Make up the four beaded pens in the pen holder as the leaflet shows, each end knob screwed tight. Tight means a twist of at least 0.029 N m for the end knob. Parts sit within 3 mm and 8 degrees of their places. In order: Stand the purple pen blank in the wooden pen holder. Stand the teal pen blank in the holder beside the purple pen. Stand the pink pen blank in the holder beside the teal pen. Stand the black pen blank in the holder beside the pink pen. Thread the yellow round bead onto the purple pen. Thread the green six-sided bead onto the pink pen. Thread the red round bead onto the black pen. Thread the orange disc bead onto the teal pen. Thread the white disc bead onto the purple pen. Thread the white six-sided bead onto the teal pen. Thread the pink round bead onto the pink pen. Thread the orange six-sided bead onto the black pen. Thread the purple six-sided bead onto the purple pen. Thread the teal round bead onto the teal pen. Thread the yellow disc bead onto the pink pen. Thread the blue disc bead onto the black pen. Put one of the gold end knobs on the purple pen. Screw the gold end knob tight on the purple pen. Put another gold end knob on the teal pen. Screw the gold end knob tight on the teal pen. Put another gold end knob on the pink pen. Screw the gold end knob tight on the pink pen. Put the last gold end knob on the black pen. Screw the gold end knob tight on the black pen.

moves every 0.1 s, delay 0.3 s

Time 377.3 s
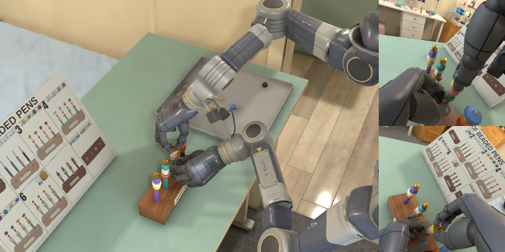C544 R489739476502600500400502493004t516537625i524556626m506557626r490540562l479540556e557690548 L490756475431557544554500584007t515463624i521442625m504442626r488447622l473446609e552744401

R501501500501556500500t500504499i499497499m500498499e471495451
R501501500501556499500t500501500i500499500m500499500r499500500l500500501e476482453
R502500499501542500500t500499500i500502500m500502500r500499501l500500501e484467463 Le500499499
R501500500500500501500t500498500i500503500m500503500e500465497
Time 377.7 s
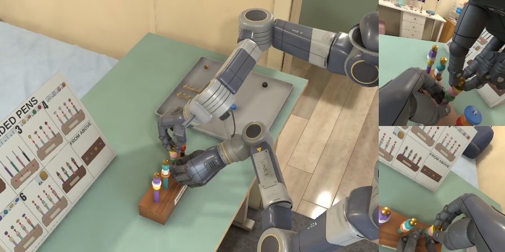C544 R489739476501600499419501559004t516537625i524556626m506556625r490541562l479540555e544689532 L490757475431557544554500584007t515463624i521442625m504442626r488447622l473446609e552744401

R501500501500462500500t500497500i500505500m500504500e514475529
R503501502500446499500t500495499i500506500m500506500
R502501501500443500500m500504500r500500502l500500501
R501500500499443501500t500498499l500500502e531500546
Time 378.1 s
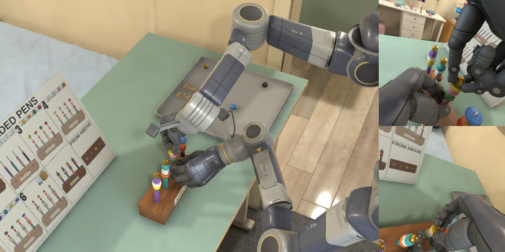C544 R489739476500600499448501585009t516534625i524558626m506558625r490540562l479540556e538678520 L490756474431557544554500584007t515464625i521442625m504442626r488447622l473446609e552744401

R501500498499445500500r500500502
R501499498500450501500t500501500r500500502l500500502
R502499499499455501500i499499499r500500502e523507524
R501499499499458501500
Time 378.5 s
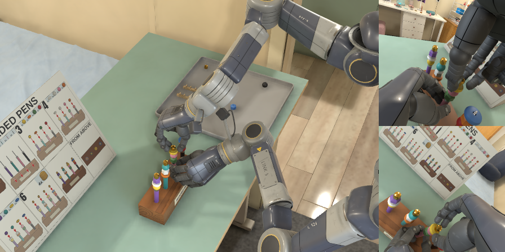C544 R489740477502600500402502520017t515530624i524563626m506563625r490540564l478540557e549675539 L490756475431557544554500584007t515464625i521442625m504442626r488447622l473446609e552744401

R500499499499460502500l501499501
R500499499499462501500
R500499500499462501500
R500500499499461501500e495533494
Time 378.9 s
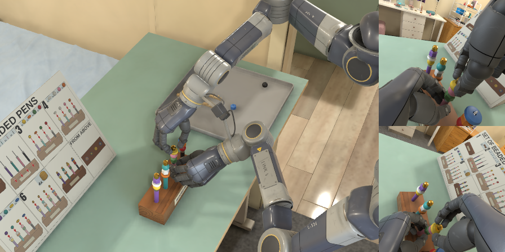C544 R489739476502600501410502456016t515531624i523562625m506563625r490540566l478540559e558678549 L490756475431557544554500584007t515463625i521442625m504442626r488447622l473446609e552744401

R501500499500460500500t500502500m500498500e489541485
R501501499500456500500t500505500i500496500m500495500
R501502499500451500500m500495500
R501500499500476501500t500505500m500495500
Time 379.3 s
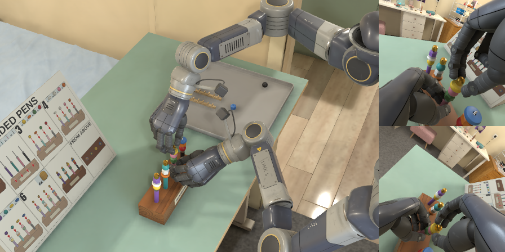C544 R489739477501600501449501414016t515531624i523562625m506563625r490540566l479539559e559690550 L490756475431557544554500584007t515463625i521442625m504442626r488447622l473446609e552744401

R501501499501519500500t500505500i501500500m500495500 Lt502486495i499509496
R502501501501544500500t500501499m500499499e521493524
R503501501500546501500t500504499i500498500m500499499r500500499l500500499 Lt502487495m500504498
R502501500500544501500t500504498r500500497l500500498 Li500509497
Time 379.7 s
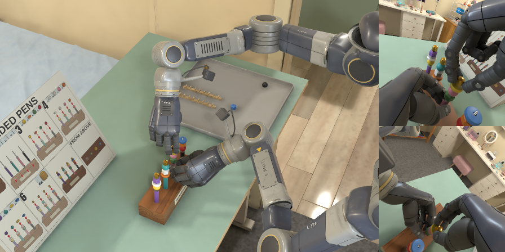C544 R489739476500600501489501401008t515535625i523559625m506558626r490540566l479539559e552698541 L490757475431557544554500584007t515464625i521443625m504442626r488447622l473446609e552744401

R501501498500543500500t500504499i499496499m500497499l500500497
R501500498500542500500r500500497e499487501
R501500498500542500500r500501498l500501498
R501500498500543501500t501504499i499498500
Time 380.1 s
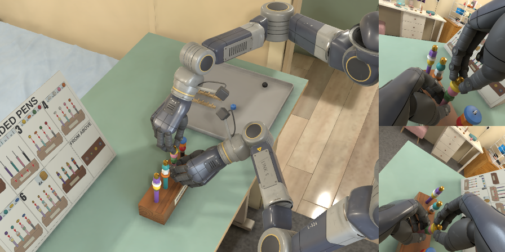C544 R489739477501600501429502430006t515537624i524559626m507557625r490540564l479539558e560694550 L490757475431557544554500584007t515463624i520442625m504441626r488447622l473446609e552744401

R501501499500544501500r499501498l500501499e480492482
R501501499500548500500
R500500499500553500500e467493462
R500500499500556500500
